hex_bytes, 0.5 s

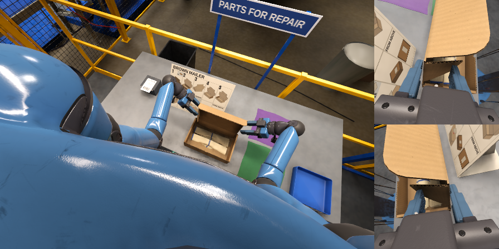R 315 743 301, -72 64 27, 41 7 91, 47. L 60 742 415, 68 64 -36, -41 -7 -91, 50. Base. Camera 962, 0 92 40, 100 0 0

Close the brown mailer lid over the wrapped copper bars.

7FF7F98017F47F97F18117FE8018017FE8068137CF800800800
